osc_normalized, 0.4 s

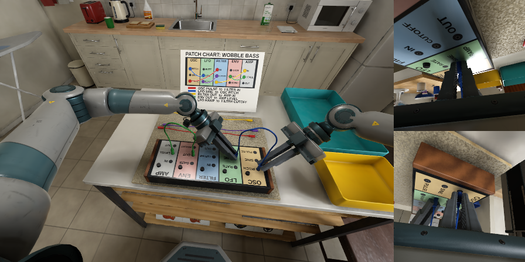R 432 -196 85, -23 66 -71, -94 -33 -1, 11. L 470 -95 79, -25 -69 -68, 94 -35 1, 10. Base. Head 6 47. Camera 132 7 565, 67 7 -73, 10 -100 0

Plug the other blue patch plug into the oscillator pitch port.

[0.001, 0.003, -0.035, 0.000, 0.000, 0.000, 1.00, 0.000, 0.000, 0.025, 0.000, 0.000, 0.000, 1.00, 0.000, 0.000, 0.000, 0.000, 0.000]
